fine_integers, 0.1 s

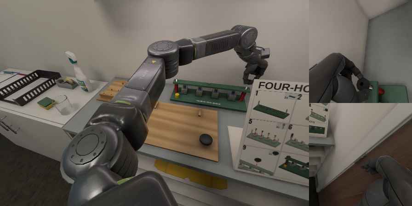R 349 -363 311, 0 0 -100, 100 0 0, 96, tips 15 -12 123, 21 106 124, 4 106 125, -13 107 122, -28 104 102. L 676 352 133, 0 1 -100, -95 30 0, 12, tips 15 -29 124, 15 -66 125, 6 -45 63, -10 -42 56, -22 -42 51. Base. Head 62 39. Camera 73 75 494, 31 69 -66, 88 -47 -7
34868,-36326,31098,-22202,-22200,4,9600,1495,-1196,12309,2111,10564,12424,395,10618,12530,-1255,10668,12163,-2815,10435,10223,67594,35200,13295,-18594,25286,68,1186,1525,-2854,12400,1518,-6596,12495,641,-4484,6285,-1036,-4216,5594,-2199,-4182,5096,0,0,0,10852,6837

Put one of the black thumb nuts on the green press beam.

34890,-36347,31087,-22196,-22195,4,9600,1493,-1193,12310,2112,10562,12425,394,10616,12531,-1256,10666,12164,-2816,10434,10224,67581,35249,13080,-18528,25196,16,0,1630,-4143,12045,1743,-5380,12199,641,-4488,6281,-1057,-4240,5566,-2161,-4179,5092,-7,7,1,10824,6832
